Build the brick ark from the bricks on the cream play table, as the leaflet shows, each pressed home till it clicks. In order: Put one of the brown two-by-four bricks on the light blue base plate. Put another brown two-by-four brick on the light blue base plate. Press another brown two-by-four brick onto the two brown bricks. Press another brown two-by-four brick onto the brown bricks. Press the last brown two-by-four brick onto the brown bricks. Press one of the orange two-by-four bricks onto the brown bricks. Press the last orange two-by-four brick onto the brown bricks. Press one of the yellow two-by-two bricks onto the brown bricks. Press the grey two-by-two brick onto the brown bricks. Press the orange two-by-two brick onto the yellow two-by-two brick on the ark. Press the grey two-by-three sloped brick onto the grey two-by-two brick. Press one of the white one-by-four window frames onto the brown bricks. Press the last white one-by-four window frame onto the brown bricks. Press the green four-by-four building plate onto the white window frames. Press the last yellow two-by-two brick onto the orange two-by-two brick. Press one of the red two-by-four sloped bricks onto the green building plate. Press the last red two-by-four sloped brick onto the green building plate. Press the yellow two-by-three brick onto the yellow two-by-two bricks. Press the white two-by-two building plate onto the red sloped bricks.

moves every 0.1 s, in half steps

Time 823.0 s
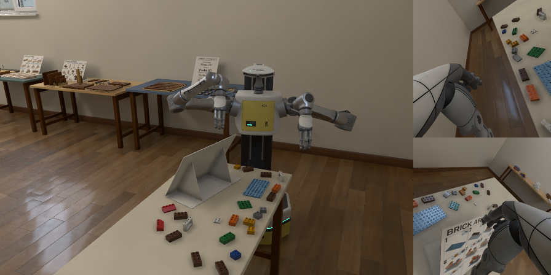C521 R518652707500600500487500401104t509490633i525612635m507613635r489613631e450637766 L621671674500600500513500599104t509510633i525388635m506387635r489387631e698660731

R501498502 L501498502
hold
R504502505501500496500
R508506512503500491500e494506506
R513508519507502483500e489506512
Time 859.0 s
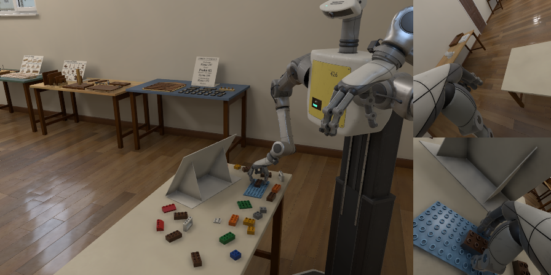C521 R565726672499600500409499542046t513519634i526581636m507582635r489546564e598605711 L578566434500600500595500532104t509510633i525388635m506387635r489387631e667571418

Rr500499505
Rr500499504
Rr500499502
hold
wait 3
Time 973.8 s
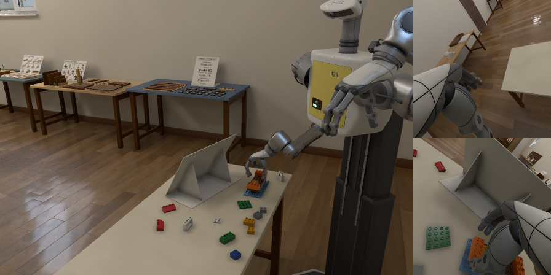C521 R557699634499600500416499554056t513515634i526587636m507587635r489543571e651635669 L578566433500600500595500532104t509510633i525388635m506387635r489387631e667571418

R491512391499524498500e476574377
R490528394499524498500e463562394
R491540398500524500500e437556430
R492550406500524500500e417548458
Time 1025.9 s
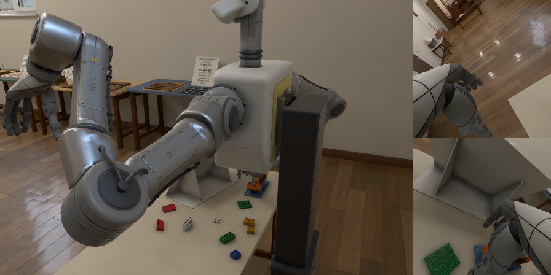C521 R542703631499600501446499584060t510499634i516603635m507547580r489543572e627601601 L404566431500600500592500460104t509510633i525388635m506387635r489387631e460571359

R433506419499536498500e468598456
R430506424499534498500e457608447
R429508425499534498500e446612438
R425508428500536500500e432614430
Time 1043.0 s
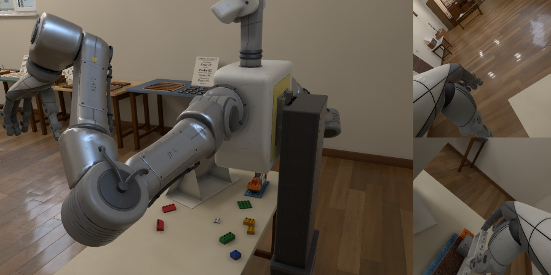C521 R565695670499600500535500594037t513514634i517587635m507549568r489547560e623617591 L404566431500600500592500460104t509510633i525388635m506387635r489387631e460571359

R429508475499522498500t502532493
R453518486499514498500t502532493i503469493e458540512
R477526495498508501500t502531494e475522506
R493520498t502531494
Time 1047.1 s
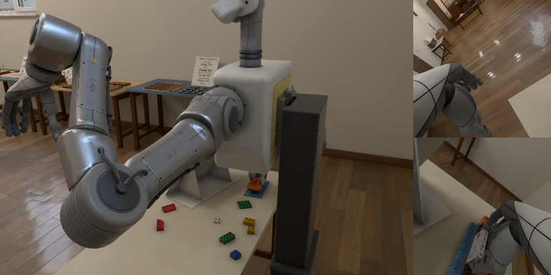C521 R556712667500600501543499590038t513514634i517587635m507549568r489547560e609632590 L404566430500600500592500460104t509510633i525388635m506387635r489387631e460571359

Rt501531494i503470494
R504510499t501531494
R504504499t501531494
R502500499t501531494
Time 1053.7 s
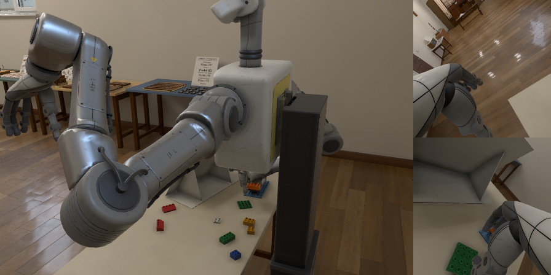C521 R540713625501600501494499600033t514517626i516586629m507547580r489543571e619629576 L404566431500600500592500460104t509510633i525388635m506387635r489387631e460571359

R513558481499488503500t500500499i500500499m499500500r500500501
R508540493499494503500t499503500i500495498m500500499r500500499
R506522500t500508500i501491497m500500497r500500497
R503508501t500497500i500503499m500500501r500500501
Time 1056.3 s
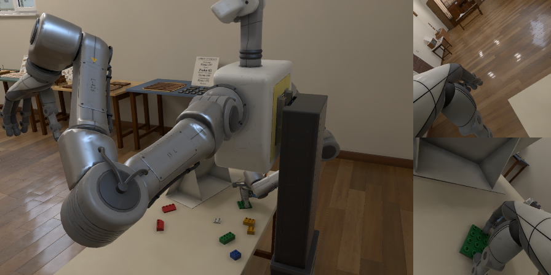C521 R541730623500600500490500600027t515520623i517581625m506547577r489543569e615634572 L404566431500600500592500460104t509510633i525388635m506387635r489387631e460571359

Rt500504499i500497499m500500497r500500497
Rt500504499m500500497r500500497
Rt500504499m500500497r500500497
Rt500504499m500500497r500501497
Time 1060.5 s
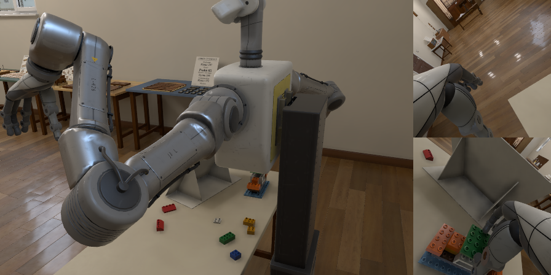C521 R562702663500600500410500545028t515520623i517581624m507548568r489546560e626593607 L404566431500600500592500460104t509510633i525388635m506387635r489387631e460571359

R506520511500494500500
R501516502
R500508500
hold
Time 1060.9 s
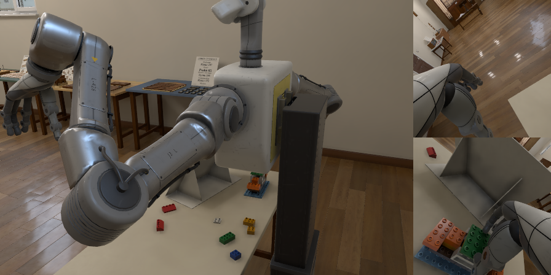C521 R563706664500600500409500542028t515520623i517581624m507548568r489546560e625596608 L404566431500600500592500460104t509510633i525388635m506387635r489387631e460571359

R501498497500498500500
R501498497
hold
R500500500501500502500
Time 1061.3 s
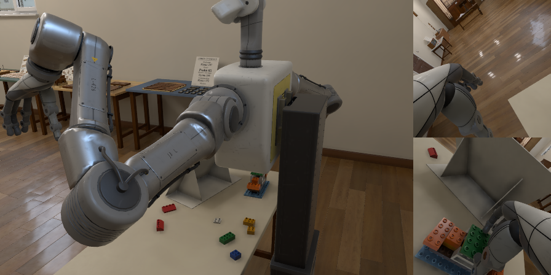C521 R563706664500600500409500541028t515520623i517581624m507548568r489546560e625596608 L404566431500600500592500460104t509510633i525388635m506387635r489387631e460571359

R503504501499500504500e499516490
R503506501497500503500e497518491
R502508499e495516497
R502510499e496510499
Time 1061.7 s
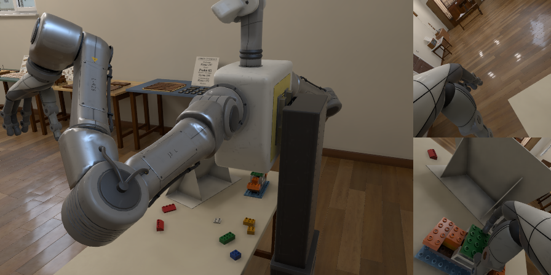C521 R563707664498600498409499541028t515520623i517581624m507548568r489546560e624599606 L404566431500600500592500460104t509510633i525388635m506387635r489387631e460571359

R500508500e496506501
R500504500
Rt501506499i500494497r500501500
R502502499
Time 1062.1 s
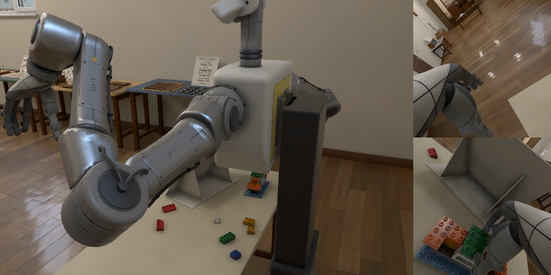C521 R563708664498600498409499541028t515520623i517581624m507548568r489546560e624600606 L404566431500600500592500460104t509510633i525388635m506387635r489387631e460571359

hold
hold
R500496500
hold
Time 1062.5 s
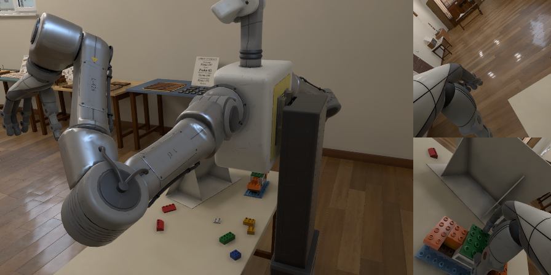C521 R563708664498600498409499541028t515520623i517581623m507548568r489546560e624600607 L404566431500600500592500460104t509510633i525388635m506387635r489387631e460571359

R500498500
R499504498
R499510498
R499516498
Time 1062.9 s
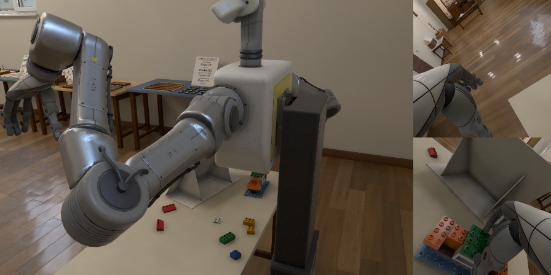C521 R563709664498600498409499541029t515519622i517580623m507548568r489546560e623601607 L404566431500600500592500460104t509510633i525388635m506387635r489387631e460571359

R501526497
R501534497
R502532499
R501526497
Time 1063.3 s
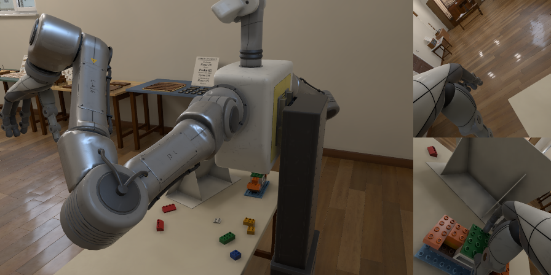C521 R563710665498600498409499541029t515519620i517580621m507548568r489546560e622602607 L404566430500600501592500460104t509510633i525388635m506387635r489387631e460571359

R503512497
R503500497
R501498497
R499498498501500502500
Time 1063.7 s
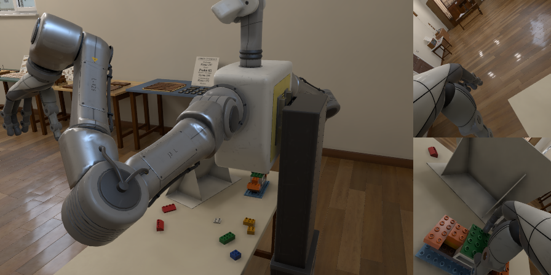C521 R563710664499600498409500541028t515520622i517581623m507548568r489546560e623601607 L404566431500600500592500460104t509510633i525388635m506387635r489387631e460571359

hold
hold
Ri501494499
Rt500504501i500497501m500500503r500499502
Rt499497505i500503505m500499506r500499506
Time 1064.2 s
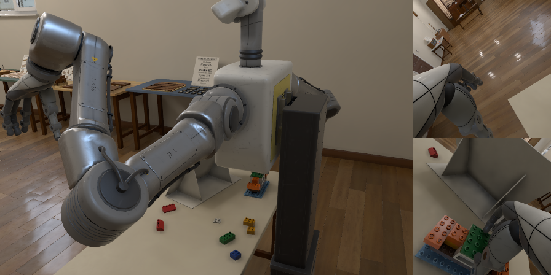C521 R563709664498600498409499541028t515520623i517581624m507548568r489546561e623601607 L404566431500600500592500460104t509510633i525388635m506387635r489387631e460571359

Rt498489506i500508506m500497509r500496508
R502504499t498490504i500509505m500499509r500497508
Rt498487503i500507503r500499505
Rt498490502i500502501
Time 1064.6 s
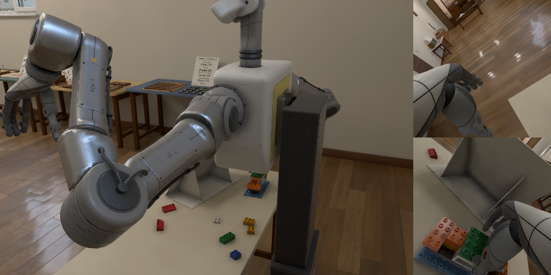C521 R562708664498600498409499541034t514517627i516589630m507546579r489543571e623600607 L404566430500600500592500460104t509510633i525388635m506387635r489387631e460571359

Rt499490501
Rt498487500
hold
Rt498488500
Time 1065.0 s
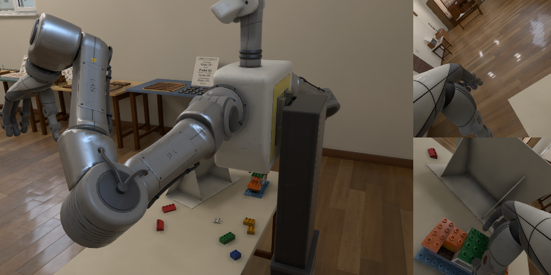C521 R562708664499600498409500541041t513511626i516590631m507547580r489543571e623600607 L404566431500600500592500460104t509510633i525388635m506387635r489387631e460571359

hold
R506510500
R506498500t499495501
R503480501t501504502
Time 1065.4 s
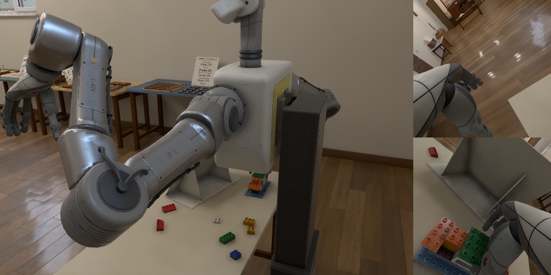C521 R563709664499600498409500541049t511503626i516590631m507547580r489543571e623600607 L404566431500600500592500460104t509510633i525388635m506387635r489387631e460571359

R500456500t501509502
R499444496i500499499
R499460496t501505500
R499486498t500502500
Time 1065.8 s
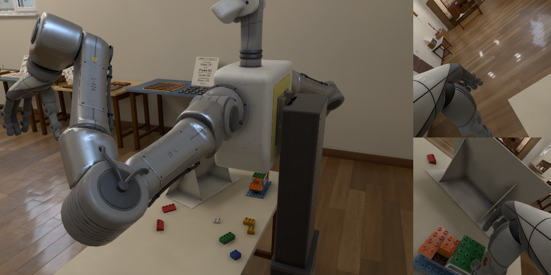C521 R563700664498600498409499541040t513512628i516589630m507547580r489543571e626592608 L404566431500600500592500460104t509510633i525388635m506387635r489387631e460571359

hold
hold
hold
hold
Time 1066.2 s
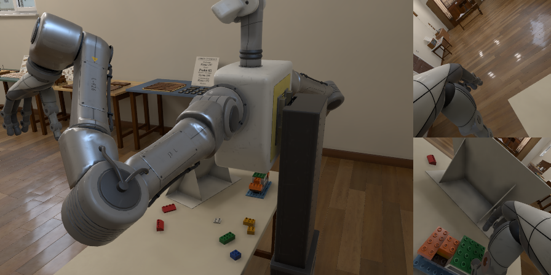C521 R563700664498600498409499541039t513513628i516589630m507547580r489543571e626592608 L404566431500600500592500460104t509510633i525388635m506387635r489387631e460571359

Rt499498502i500504503m500500505
Rt498492505i503510506m499502522
Rt497484505i506516505m498523544
Rt497482502i507514502m500558546
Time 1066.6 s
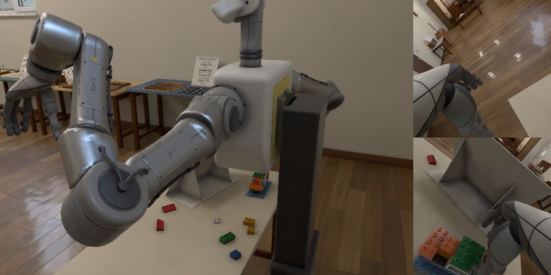C521 R563700664498600498409499541066t510499634i521604636m505560618r489543571e626592608 L404566431500600500592500460104t509510633i525388635m506387635r489387631e460571359

Rt498488500i506511500m501559528
Rm502536508
Rt500498500m501515500
Rt500499500i500501500
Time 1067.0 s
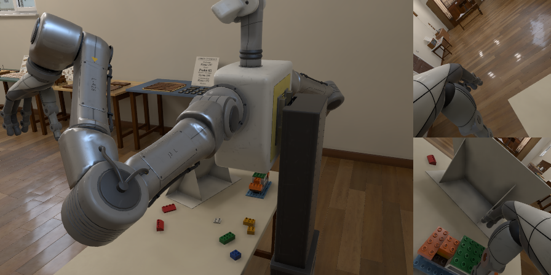C521 R563700664498600498409499541104t509490633i525612635m507611635r489543571e626592608 L404566431500600500592500460104t509510633i525388635m506387635r489387631e460571359

R501498496t500503501i500498501m500498500
R497494478500498500500t501507501i500494501m500492500
R492492456t502509500i500491500m500489500
R487498430502496499500t502510500i500490500m500489500
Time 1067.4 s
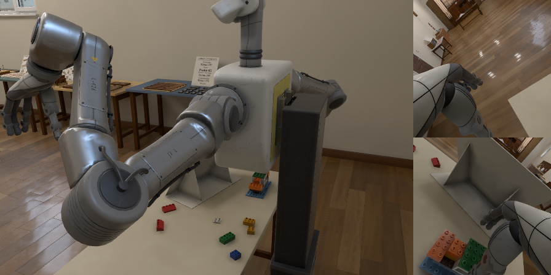C521 R562699658498600498408499540087t510499634i525603636m507602635r489543571e628591606 L404566431500600500592500460104t509510633i525388635m506387635r489387631e460571359

R482508409502494499500t501509500i500491500m500490500
R480512401500492500500t501509500i500490500m500490500
R480514401500492500500t502510500i500490500m500490500
R480516401500494500500t501509500i500491500m500495500
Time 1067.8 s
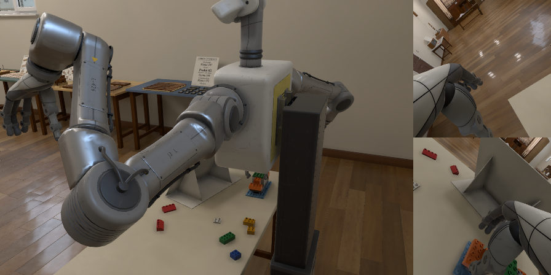C521 R557702637499600499406499535062t512511634i525590636m507589635r489543571e632591599 L404566431500600500592500460104t509510633i525388635m506387635r489387631e460571359

R480518401500494500500t500503500i500497500m500497500
R480518401498494501500t500499500
R480516401498494501500t500505499i500497499m500495499r500500499
R480516403500492500500t500501500i500499500m500499500r500501500
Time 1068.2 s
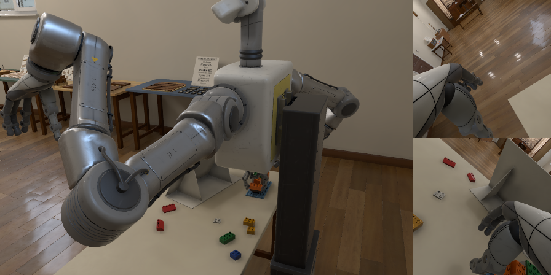C521 R553705616499600499405499531054t513515634i525587635m507585635r489543571e635595591 L404566431500600500592500460104t509510633i525388635m506387635r489387631e460571359

R480516401500492500500t500502500i500499500m500499500
R480516401500494500500t500499500m500502500r500500501e504522467
R480516401500494500500
R480518403498494501500
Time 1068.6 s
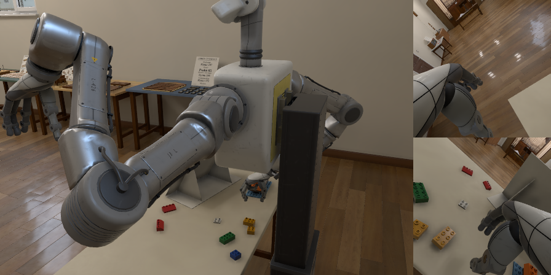C521 R549709595500600500404499527056t513515634i525587636m507587635r489543572e636600583 L404566431500600500592500460104t509510633i525388635m506387635r489387631e460571359

R480518403498494501500
R480518403500492500500
R479522406500492500500
R483526417e489536461
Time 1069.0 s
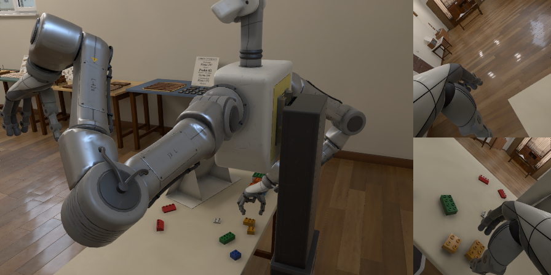C521 R544714574499600501402499522056t513515634i525587636m507587635r489543572e635607573 L404566431500600500592500460104t509510633i525388635m506387635r489387631e460571359

R486530433497496499500e488534464
R492532456e489530468
R495530478500498500500e489524474
R499520492
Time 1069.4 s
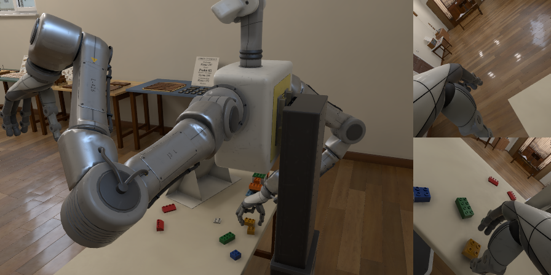C521 R542720566500600501402500520056t513515634i525587636m507587635r489543572e633614565 L404566431500600500592500460104t509510633i525388635m506387635r489387631e460571359

hold
hold
hold
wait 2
R501500504
